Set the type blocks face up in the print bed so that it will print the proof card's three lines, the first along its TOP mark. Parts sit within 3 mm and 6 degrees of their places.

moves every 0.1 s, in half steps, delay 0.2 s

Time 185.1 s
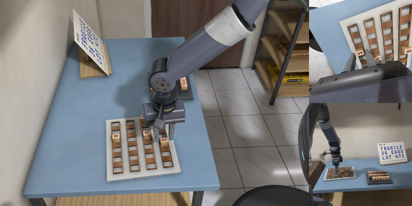C542 R504663394500600500401500487031e559540387

R502508501
R502502501
hold
hold
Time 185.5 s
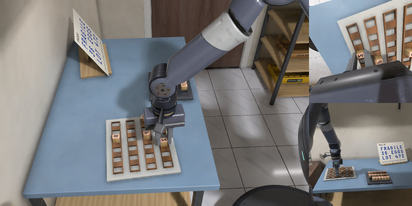C542 R504666394500600500401500487021e557542387

hold
R502500501500500500490
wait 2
R503488499
R503476499
R502466501
R502462504
R508468517
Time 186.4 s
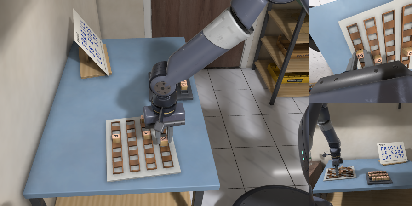C542 R504664394500600500401500487021e558541387

R515478536
R522484557500502500500
R527484572500504500500
R529488583500504500500
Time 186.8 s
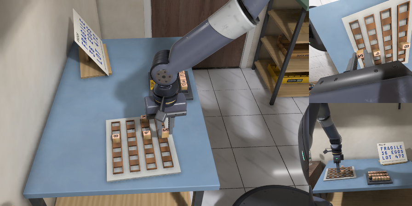C542 R506658397500600500401500487021e562537389

R531492587500504500500
R532496590500504500500
R532498590502504501500
R531500587503504499500
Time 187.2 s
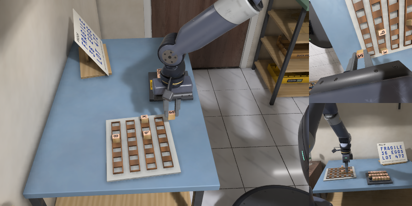C542 R513655417500600499401500490021e567534401

R531500587501504498500
R532502590500504500500
R531502587500504500500
R527504572500504500500
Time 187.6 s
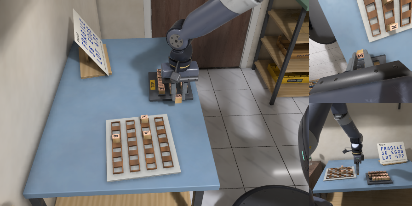C542 R519655437500600500400500493021e570536411

R522506557
R514506540502502501500
R510506525
hold
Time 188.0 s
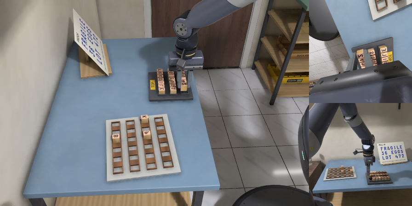C542 R524657452500600499400500495021e572538419

hold
hold
hold
hold
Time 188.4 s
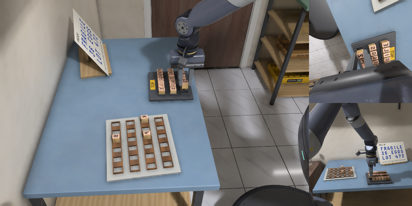C542 R525658454500600500400500496021e572538419

R503508499
R503518499
R503522499
R503518499
R501514498
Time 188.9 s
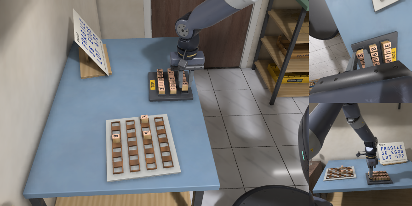C542 R525660454500600500400500496021e572539420

R501512498
R500510500
R502510501
hold
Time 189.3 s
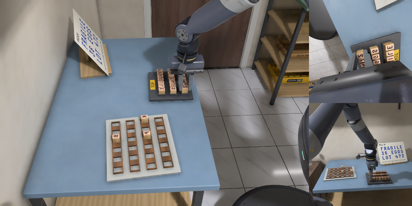C542 R525664454500600500400500496021e570542421

R501500498
hold
hold
R503500499500500500510
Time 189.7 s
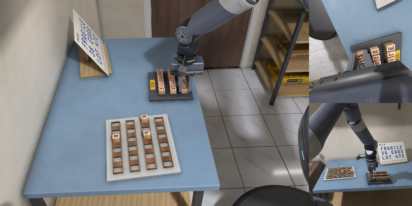C542 R525665454500600500400500496021e570542421

hold
hold
R500498500
R500494500
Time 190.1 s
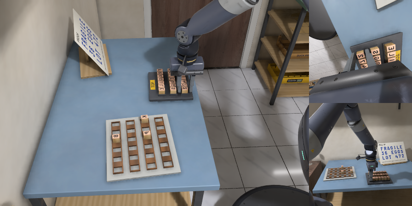C542 R525665454500600500400500496031e570543421

R501482498
R503468499
R502458497
R503454492
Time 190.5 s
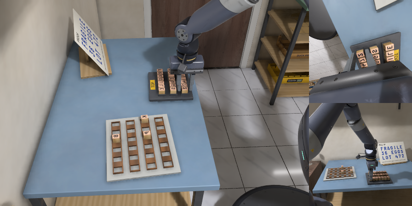C542 R525662454500600500400500496031e570542421

R504444486
R507436478
R509434468
R509438461
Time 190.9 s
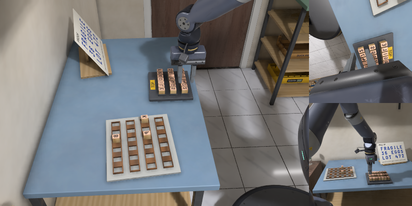C542 R526651452500600500400500496031e574535417

R510452459
R511466462
R508478469
R506486476
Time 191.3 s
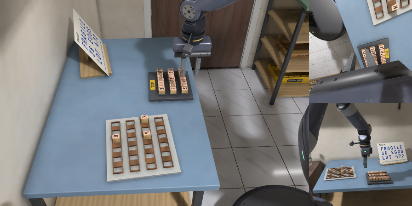C542 R528639442500600500400500496031e581525408

R504494486
hold
hold
hold
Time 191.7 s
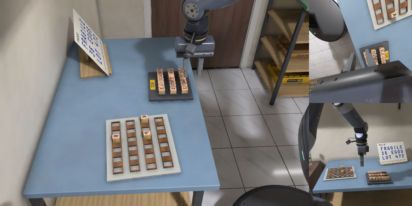C542 R528637439500600500400500496031e583523406

hold
hold
hold
hold
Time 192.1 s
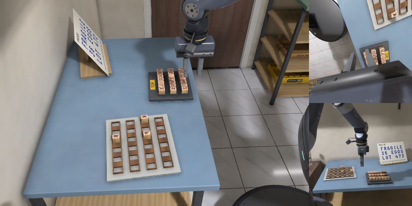C542 R528637439500600500400500496031e583523406

hold
hold
hold
hold
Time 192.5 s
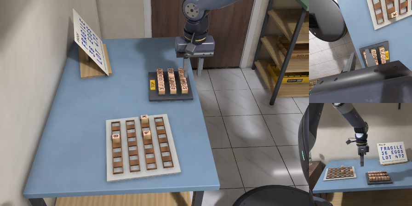C542 R528637439500600500400500496031e583523406

done
